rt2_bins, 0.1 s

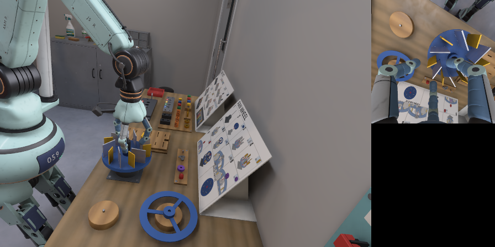R 414 -75 180, -1 -1 -100, -2 100 -1, 60, tips 0 -38 146, 33 19 146, -33 19 146. Base. Camera 607 -606 569, -4 88 -47, 98 12 14

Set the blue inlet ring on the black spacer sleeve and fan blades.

0 141 113 123 128 127 117 147 128 128 128 128 128 128 128 128 128 128 128 128
